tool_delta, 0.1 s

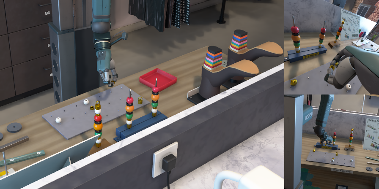R -71 949 1541, 37 92 -11, -28 0 -96, 3, tips 18 33 106, 18 59 108, 6 44 66. Base. Camera 1048, 2 54 84, 100 -4 0

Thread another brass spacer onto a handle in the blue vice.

R553510481503500493497t500503498i501496498m500501498 B500500500
